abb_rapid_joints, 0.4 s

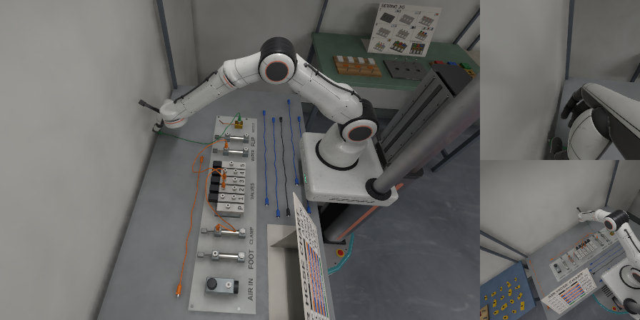R joints 2 52 80 -82 50 145, 832 -180 75, 53 -7 -84, -14 -99 0, 26, tips 23 33 155, 23 100 156, 9 62 105, -14 57 94, -30 56 84. Torso joints 558. Base. Camera 460 617 903, -2 -60 -80, -100 -5 6
MoveAbsJ [2.5,52.4,79.8,-81.8,50.3,144.8], vmax, fine, tool0;
g_MoveTo 26.3;
Set_thumb [23.0,33.0,154.8];
Set_index [23.4,99.6,156.4];
Set_middle [9.1,61.6,105.4];
Set_ring [-14.3,57.4,93.7];
Set_little [-30.4,55.9,84.2];
Set_torso [558.1];
Set_base [0.0,0.0,0.0];

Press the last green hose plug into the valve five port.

MoveAbsJ [1.2,56.9,78.7,-86.4,46.6,150.1], vmax, fine, tool0;
Set_thumb [23.1,33.0,154.8];
Set_index [23.7,98.9,156.1];
Set_middle [9.2,61.3,104.8];
Set_ring [-14.4,57.5,93.1];
Set_little [-29.6,55.9,83.4];
